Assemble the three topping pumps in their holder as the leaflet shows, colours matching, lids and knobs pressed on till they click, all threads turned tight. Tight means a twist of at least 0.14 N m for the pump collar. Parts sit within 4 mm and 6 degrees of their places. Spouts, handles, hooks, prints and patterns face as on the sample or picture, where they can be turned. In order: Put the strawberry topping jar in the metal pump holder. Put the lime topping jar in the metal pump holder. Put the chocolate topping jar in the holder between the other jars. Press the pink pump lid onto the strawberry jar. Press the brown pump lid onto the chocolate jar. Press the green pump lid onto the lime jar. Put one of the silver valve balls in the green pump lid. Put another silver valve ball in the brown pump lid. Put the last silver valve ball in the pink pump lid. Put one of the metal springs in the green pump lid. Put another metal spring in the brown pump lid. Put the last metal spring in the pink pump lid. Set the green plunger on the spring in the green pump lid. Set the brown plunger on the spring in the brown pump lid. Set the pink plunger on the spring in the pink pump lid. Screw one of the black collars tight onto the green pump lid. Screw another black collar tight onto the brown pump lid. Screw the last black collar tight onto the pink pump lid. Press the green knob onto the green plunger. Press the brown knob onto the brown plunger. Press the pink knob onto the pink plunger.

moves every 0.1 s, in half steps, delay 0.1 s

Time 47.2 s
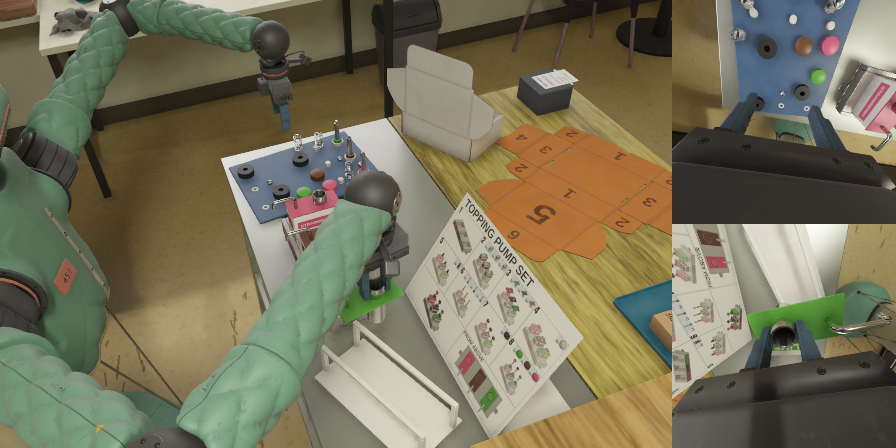C543 R503715439500600500412500452033e443663325 L450725592500600500533500406072e341676655

R473488603502514501500e545478582
R473500603502512501500e544484584
R473510603502512501500e545490588
R475526597500512500500e542498583
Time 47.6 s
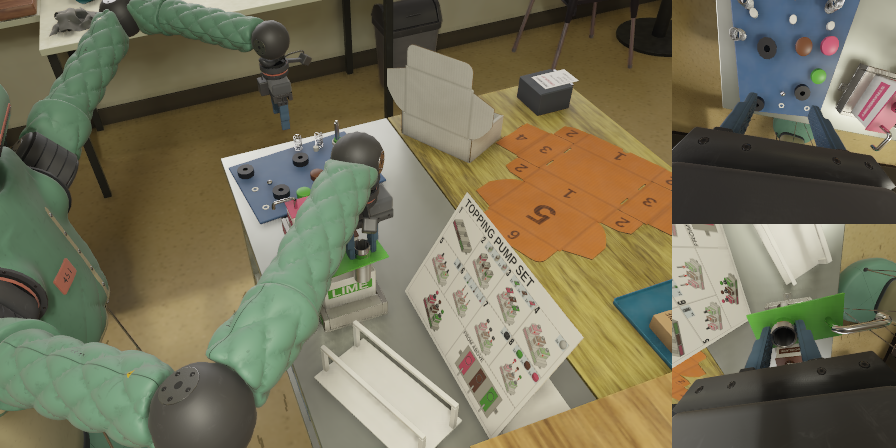C543 R498714462500600500408500460033e451657342 L450724592500600500533500406072e341676655

R478540585501512498500e540506578
R485550558502508499500e532516558
R490552532502504501500
R493554513
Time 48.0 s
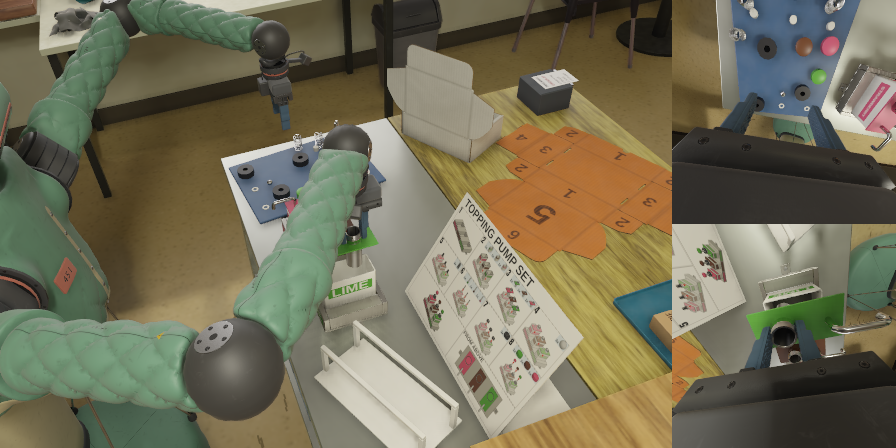C543 R494723478500600500406500467033e458656356 L450725592500600500533500406072e341676655

R498554501
R499550498
R499540498
R499520498
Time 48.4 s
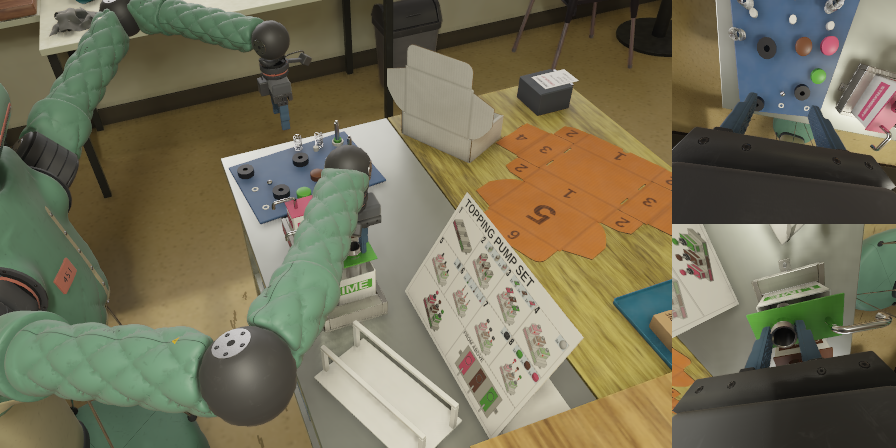C543 R494735480500600500405500467033e461662358 L450724591500600500533500406072e341676655

R497504497
hold
hold
R499510498e505506512
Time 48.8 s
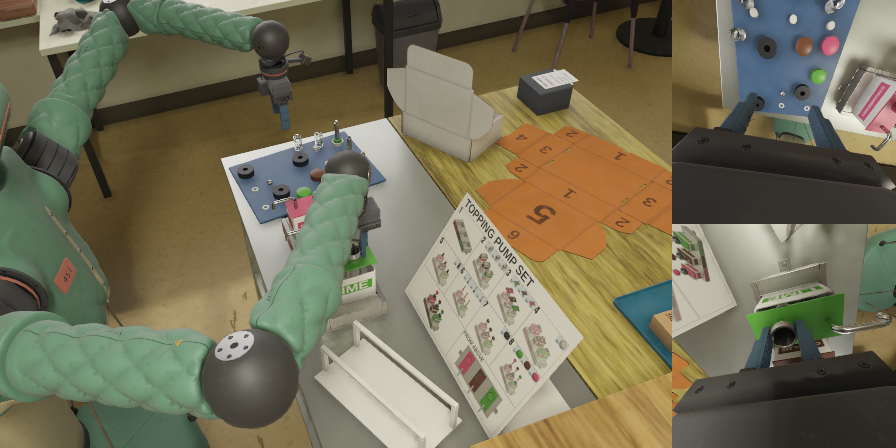C543 R494737480500600500406500467033e462664358 L450724592500600500533500406072e341676655

R501524498
R501526498
R499520498
R497518497
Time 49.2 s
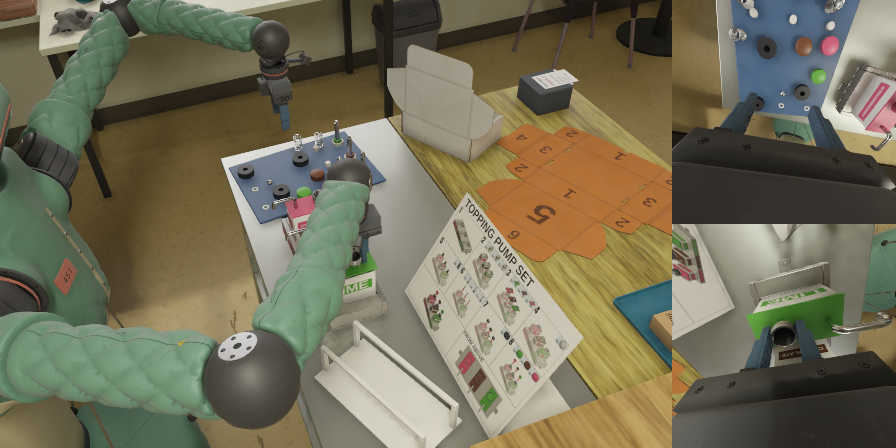C543 R494742480500600500405500467033e462665358 L450724592500600500533500406072e341676655

R497522497
R499532498
R499544498
R499546498
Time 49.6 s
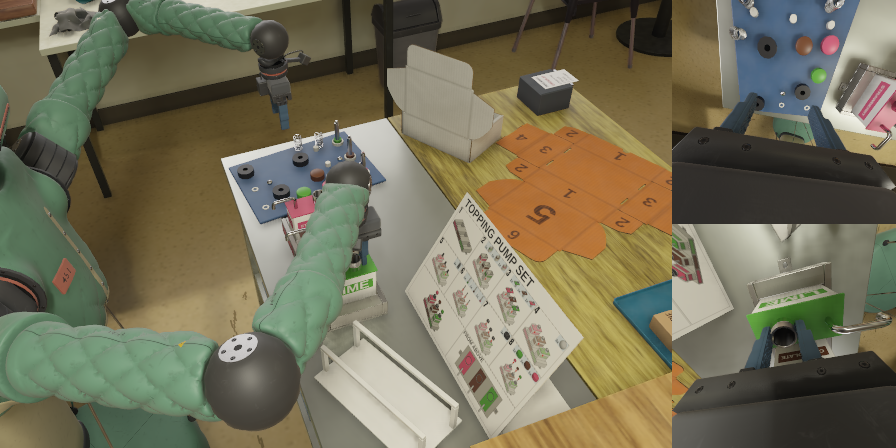C543 R494743480500600500405500467033e463666359 L450724591500600500533500406072e341676655

hold
hold
hold
R499522498
R499506498
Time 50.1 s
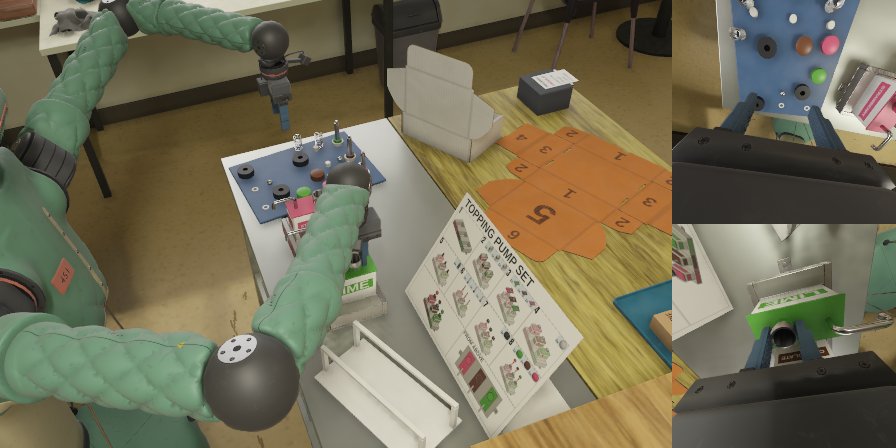C543 R494744480500600501405500467033e463667359 L450725591500600500533500406072e342676655

R499494498e502498507
R497484497e500490506
R497484497
R497486497
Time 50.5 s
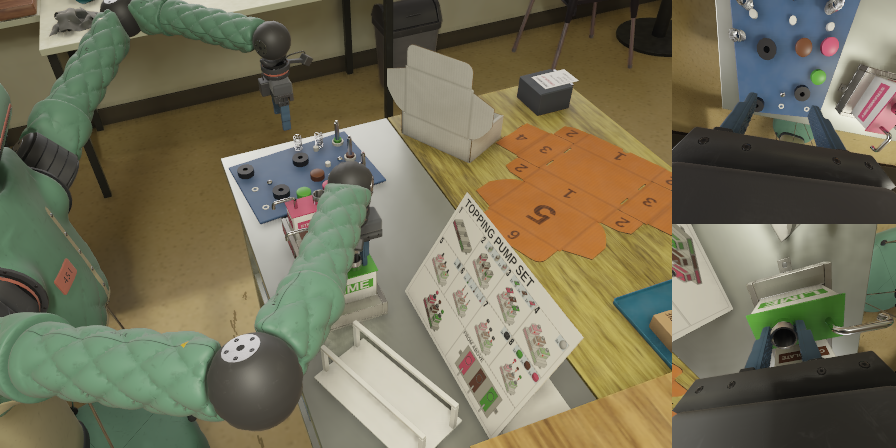C543 R494743480499600500405499467033e462666359 L451725592500600500533500406072e341676655

hold
hold
hold
R499504498
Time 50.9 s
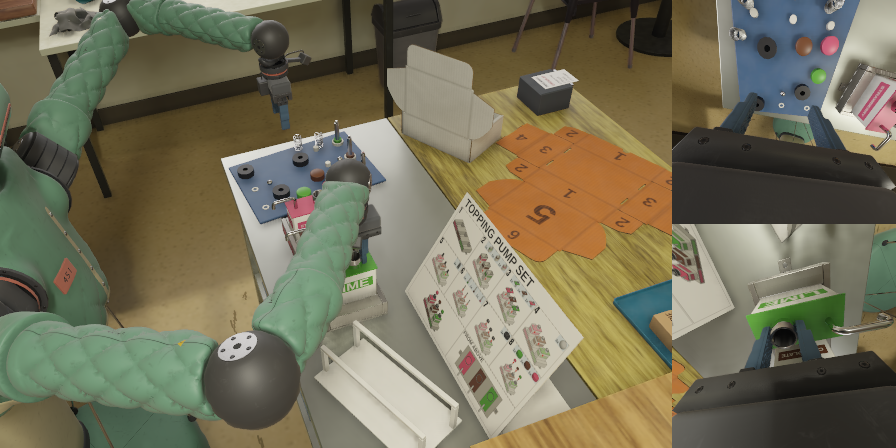C543 R494742479500600500406500467033e462665358 L450724592500600500533500406072e341676655

R499510498500500500513
hold
hold
hold
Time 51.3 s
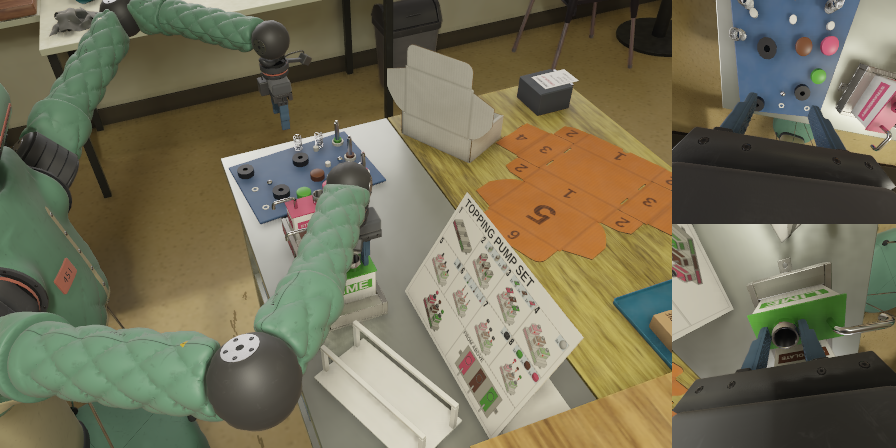C543 R494744479500600500405500467046e462666358 L450724592500600500533500406072e341676655

R497494497 L501500498
R497472497 L515514504
R496444491 L532530512500500500460
R494424467 L550546521500500500460
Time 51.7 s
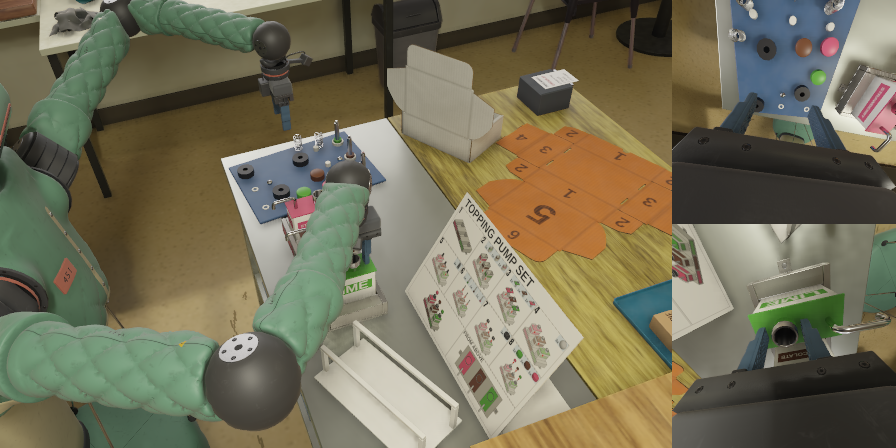C543 R494741479500600500405500467046e462665358 L452726592500600500533500406072e342676655

R489420439e471474453 L565556529500500500460
R483434413e460482430 L572560531501500498460
R479458397e457498419 L572558531502500499481
R479476389e455512412 L571560531
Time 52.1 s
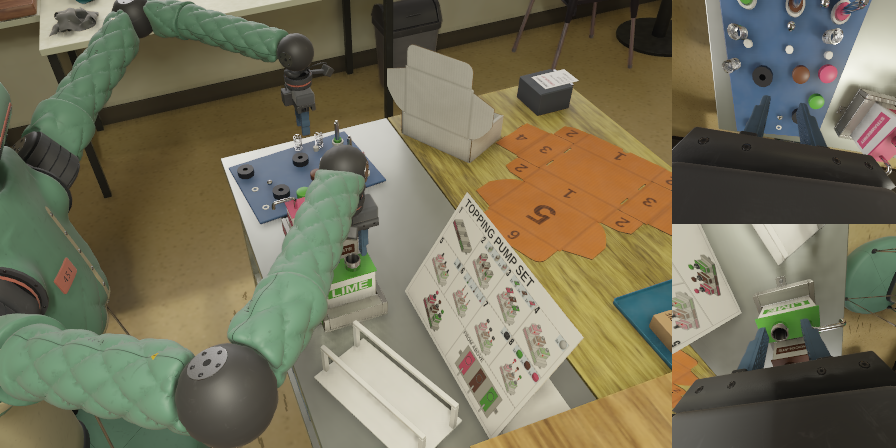C543 R492726468500600500406500467046e455659347 L465738598500600499533499406030e351677653

R480488387e452518413 L569562530
R478496385e448524412 L565572529
R478502387e446530416 L556572525
R480504387e443534417 L535560515
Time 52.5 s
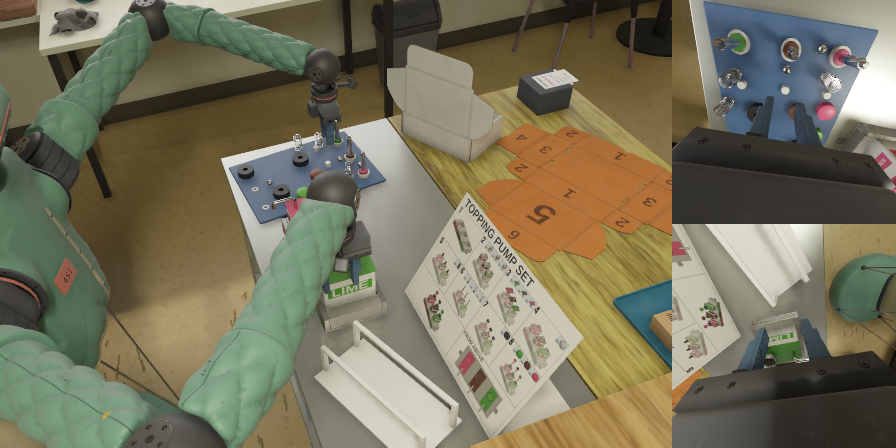C543 R488723448500600501406500467046e443662326 L478750604499600500533500406029e363678650

R481504392498500499500e445536426 L517544506
R483500413e455528443 L504520501
R486500436e468520463 L500506500
R492500469
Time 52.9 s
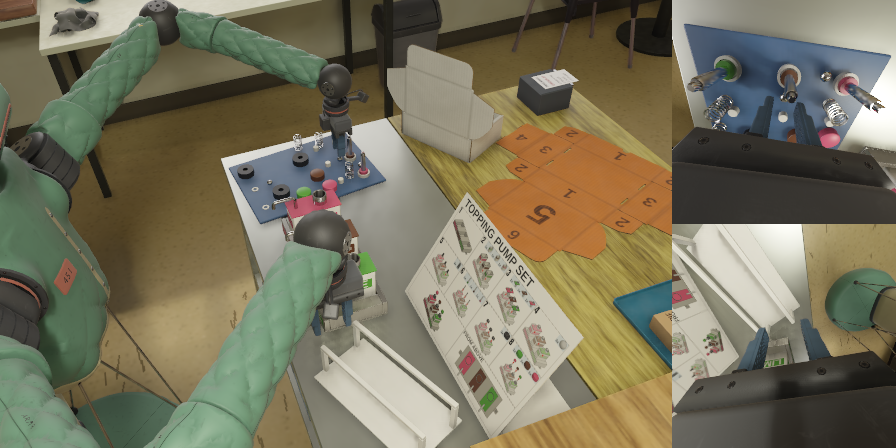C543 R484725423500600500406500467046e429669308 L485763607500600500533500406029e368680649

R497500489
hold
hold
hold
